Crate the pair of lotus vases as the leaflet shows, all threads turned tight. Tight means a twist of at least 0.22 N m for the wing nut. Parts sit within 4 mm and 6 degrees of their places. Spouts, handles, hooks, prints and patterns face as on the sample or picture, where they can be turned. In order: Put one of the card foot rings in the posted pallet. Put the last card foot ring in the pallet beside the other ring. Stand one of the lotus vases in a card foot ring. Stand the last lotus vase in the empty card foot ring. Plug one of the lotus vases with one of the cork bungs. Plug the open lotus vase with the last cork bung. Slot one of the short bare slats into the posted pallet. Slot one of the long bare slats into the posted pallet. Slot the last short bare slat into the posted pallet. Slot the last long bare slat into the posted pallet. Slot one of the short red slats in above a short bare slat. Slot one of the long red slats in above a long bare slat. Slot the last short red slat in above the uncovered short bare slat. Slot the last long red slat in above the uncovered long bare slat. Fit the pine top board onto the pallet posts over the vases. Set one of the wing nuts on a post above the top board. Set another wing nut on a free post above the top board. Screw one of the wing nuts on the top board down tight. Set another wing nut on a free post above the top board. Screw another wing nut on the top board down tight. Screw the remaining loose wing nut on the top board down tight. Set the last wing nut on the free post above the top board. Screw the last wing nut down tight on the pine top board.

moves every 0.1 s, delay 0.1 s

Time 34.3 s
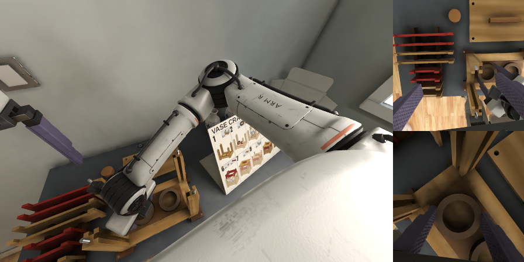C547 R448632278481598508537500593077e510537321 L416564280500600500587500549128e375511218 E470547

hold
R500495501500500500505
R500490501
R500488500
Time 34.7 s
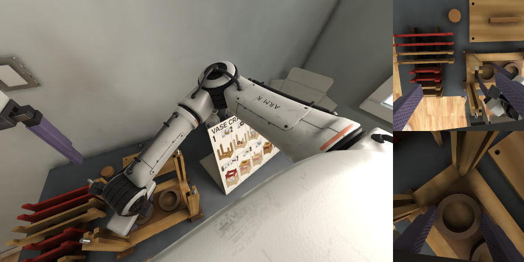C547 R448631278480598508537500593077e510536322 L416564280500600500587500549128e375511218 E470547

R500490499
R500494500
hold
hold
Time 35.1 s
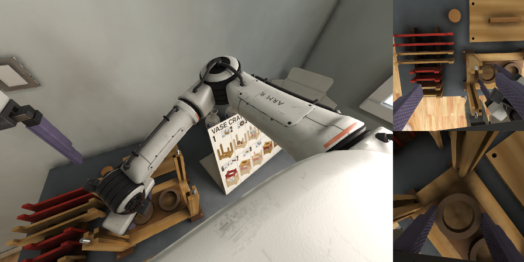C547 R448628278480598508537500593077e511534322 L416564280500600500587500549128e375511219 E470547

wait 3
R500503500
R500505499
R500507499
R500508500
